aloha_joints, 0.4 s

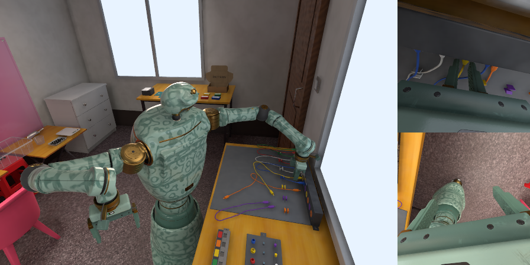R joints 72 109 -39 132 -111 124 -173, 297 -427 259, 0 1 -100, -36 -93 -1, 110. L joints 102 63 -108 78 122 -89 70, 525 458 40, -6 -3 -100, 50 -87 0, 19. Torso joints 233. Base. Camera 825 -556 860, -63 61 -48, 71 70 -5
[1.781, 1.098, -1.885, 1.367, 2.137, -1.553, 1.224, 0.17, 1.260, 1.897, -0.679, 2.301, -1.932, 2.160, -3.014, 1.00, 0.233, 0.000, 0.000, 0.000]

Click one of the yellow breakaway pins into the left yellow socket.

[1.789, 1.149, -1.890, 1.484, 2.037, -1.496, 1.285, 0.17, 1.261, 1.897, -0.680, 2.302, -1.932, 2.159, -3.014, 1.00, 0.233, 0.000, 0.000, -0.001]
